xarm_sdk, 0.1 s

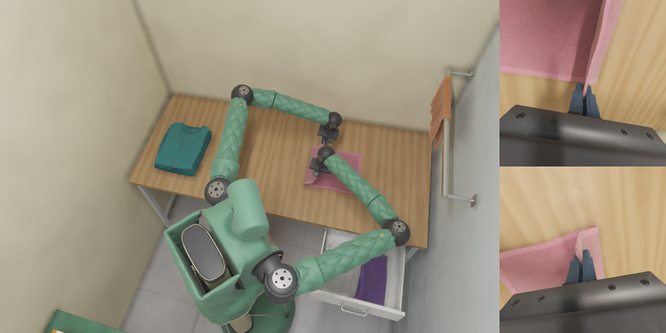R 615 214 930, -12 13 -98, -66 73 18, 3. L 782 365 930, -12 13 -98, -66 73 18, 3. Base. Camera -106 -579 2698, 21 50 -84, 85 -52 -10
right.set_servo_cartesian([614.7, 213.7, 930.3, 169.5, -0.1, -137.8])
right.set_gripper_position(23)
left.set_servo_cartesian([782.1, 364.5, 929.5, 169.9, -0.3, -137.9])
left.set_gripper_position(26)
base.move(0.0, 0.0, 0.0)

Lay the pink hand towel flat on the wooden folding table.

right.set_servo_cartesian([632.2, 193.7, 911.6, 165.9, -0.1, -137.8])
right.set_gripper_position(22)
left.set_servo_cartesian([798.7, 344.5, 910.5, 166.0, 0.1, -137.9])
left.set_gripper_position(35)
